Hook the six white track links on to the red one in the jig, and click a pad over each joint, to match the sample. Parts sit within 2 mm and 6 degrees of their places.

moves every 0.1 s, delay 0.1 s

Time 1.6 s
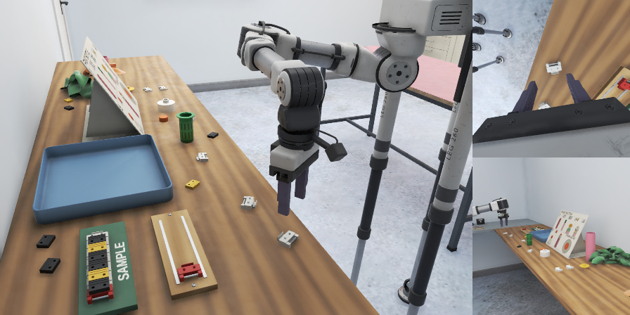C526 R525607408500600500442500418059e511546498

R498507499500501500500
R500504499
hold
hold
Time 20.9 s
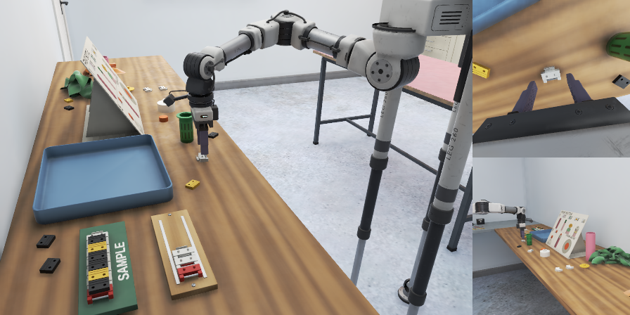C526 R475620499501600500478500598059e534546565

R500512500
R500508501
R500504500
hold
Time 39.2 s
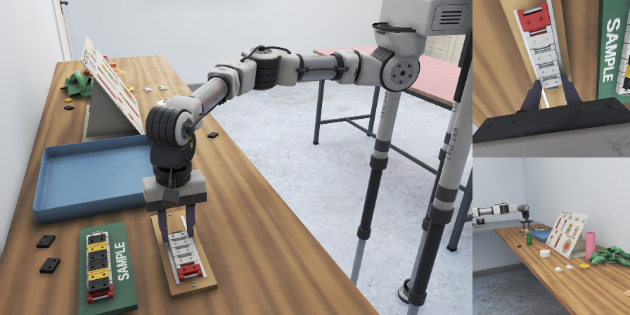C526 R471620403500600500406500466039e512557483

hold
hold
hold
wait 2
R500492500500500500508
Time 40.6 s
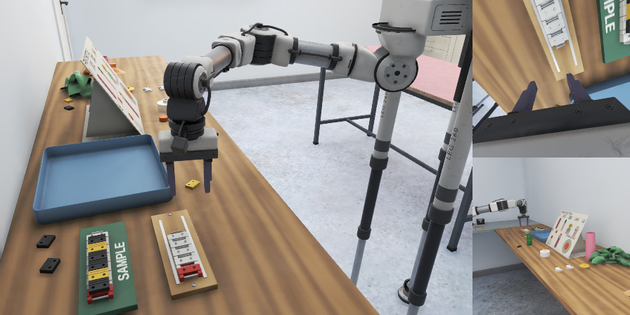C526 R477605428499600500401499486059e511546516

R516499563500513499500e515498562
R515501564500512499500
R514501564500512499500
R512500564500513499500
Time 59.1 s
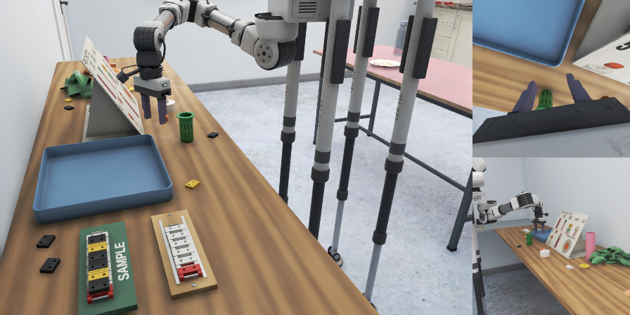C526 R436605526500600500427500568059e463533616

R483500561501515500500
R483501561501515500500
R484501562501515500500
R484500562500511500500
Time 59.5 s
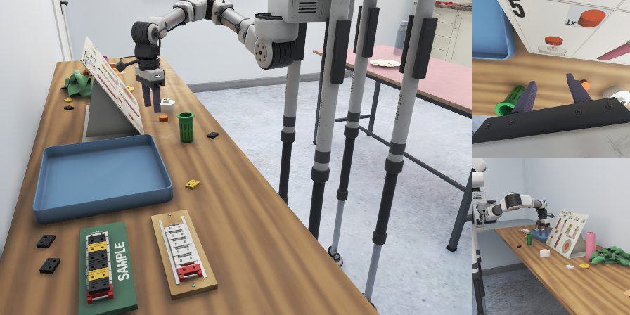C526 R429605553500600500444500583059e479534630

R484500561500507500500
R484500561501503500500
R484500562
R484501562
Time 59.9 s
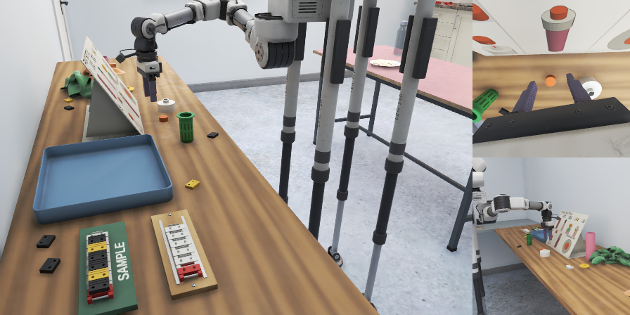C526 R422605579500600500452500588059e492536638

R484501561
R484500561
R484500561
R484501562
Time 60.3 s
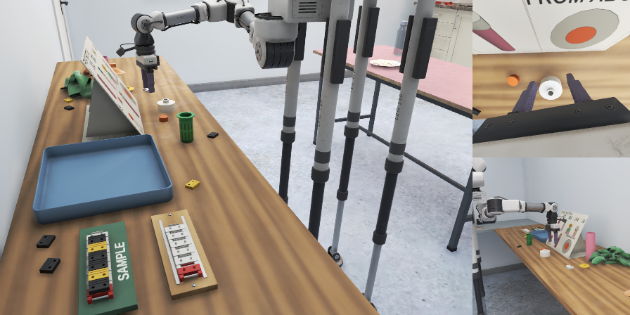C526 R414605606500600499452501588059e498540641

R484501562
R484500561
R483500561
R483501561
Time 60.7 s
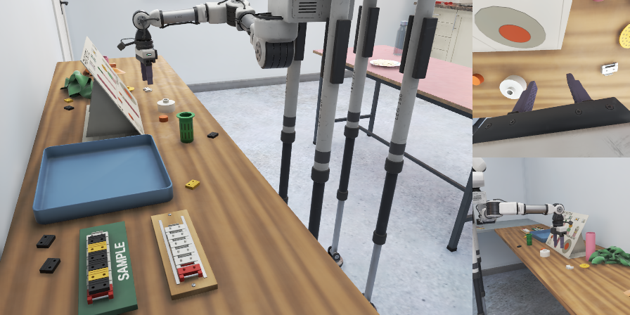C526 R407605632500600499452501588059e496543642

R484501559
R485504554
R487508546
R490513533
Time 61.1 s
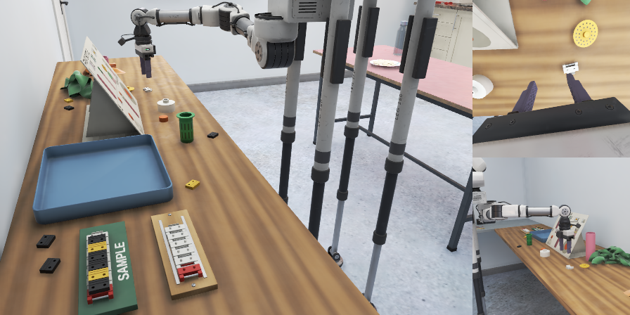C526 R400606657500600499452501588059e488548639

R493516520
R496514509
R498510502
R499506499501500500500
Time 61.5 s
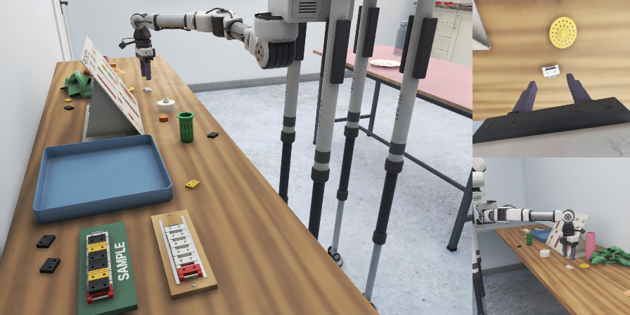C526 R398612665500600499452501588059e484552638

R500503499
R500501500
hold
hold
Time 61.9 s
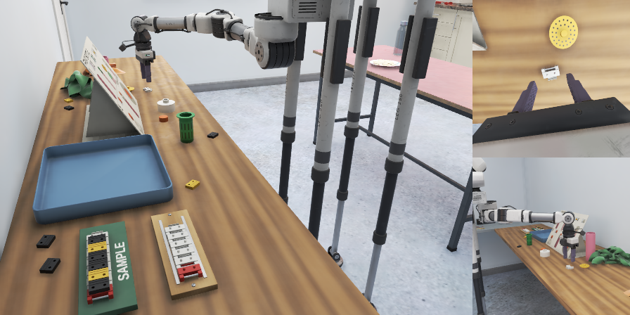C526 R398613665500600500452500588059e484552638

hold
R500507500
R500514499
R500517499
R500516500
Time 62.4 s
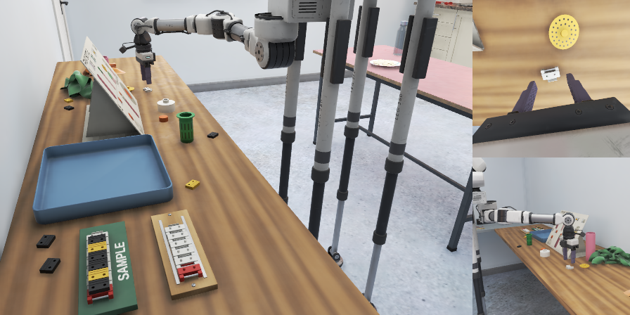C526 R398617665500600500452500588059e484554638

R500515500
R500512500
R500508500
R500505500
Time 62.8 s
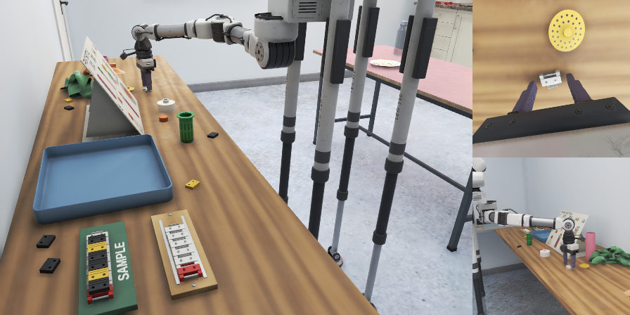C526 R398623665500600500452500588059e484557638

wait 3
R500500500500500500460
R500500500500500500460
R500500500500500500460
hold
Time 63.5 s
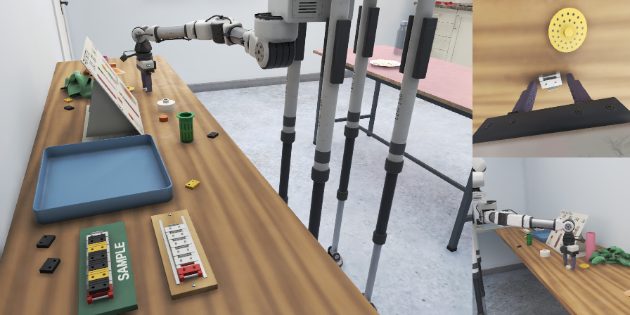C526 R398624665500600500452500588059e484557638

hold
R500500500500500500460
R500500500500500500490
R500500500500500500490
R500495500500500500490
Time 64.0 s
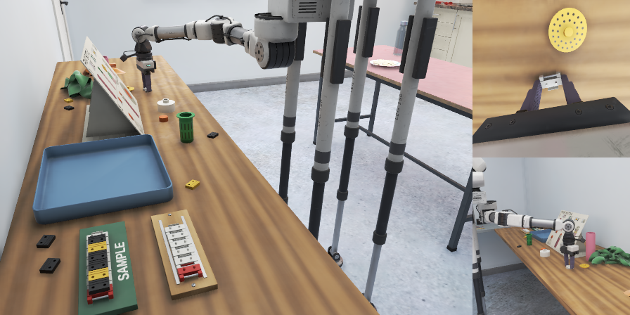C526 R398624665500600500452500588039e484557638

R500488500
R501479495500498500500
R503471488500496500500
R507468474500494500500
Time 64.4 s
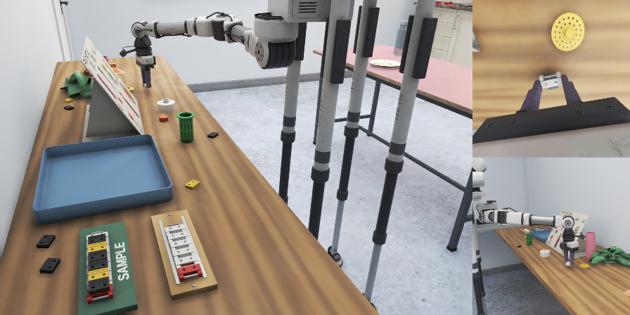C526 R399615662500600500449500586039e486553639

R511472457500493500500
R514479444499491500500
R516486439499490500500e520488506
R516492437499490499500e515493504
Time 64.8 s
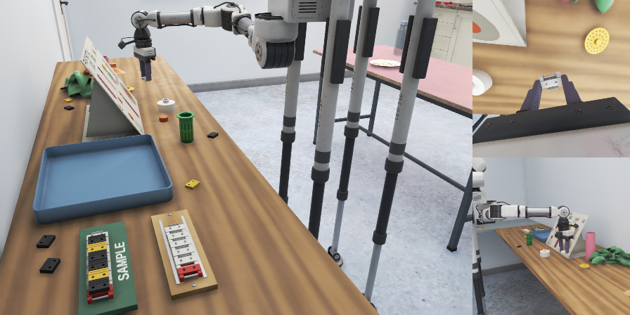C526 R406605637499600501437499578039e496545642

R516497436499490499500
R516499436499490499500
R516499436499490500500
R516500436499490500500
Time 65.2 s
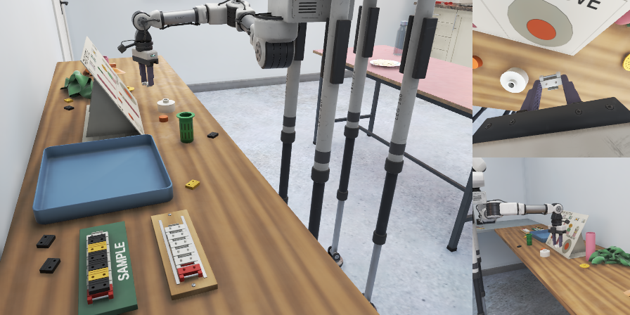C526 R412605613500600501428499569039e498542642

R517500436499490500500
R516500435499490500500
R516500435499490500500
R516500436499490499500
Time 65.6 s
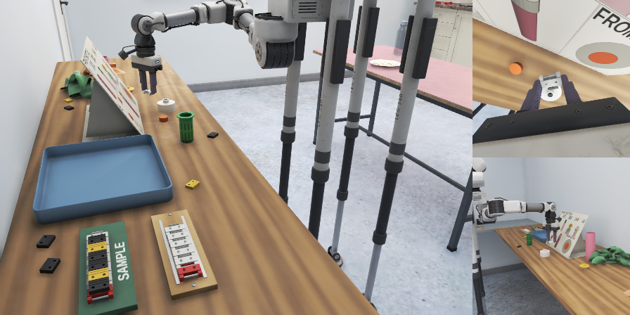C526 R420605586499600500418499557039e493540639

R516500437499490499500
R516500436499490500500
R517500436500490500500
R517500437500490500500
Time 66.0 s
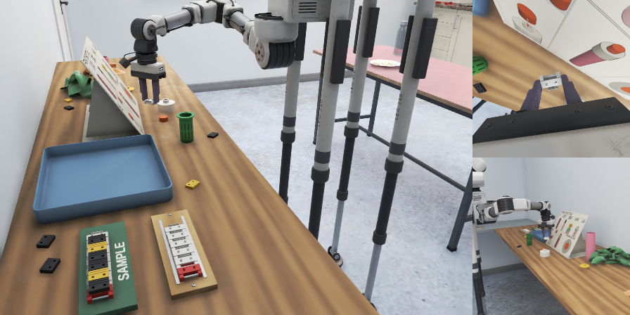C526 R427605559500600500410500544039e480537632

R517500437499490500500
R516500437499490500500
R516500437500490500500
R517500437500490500500
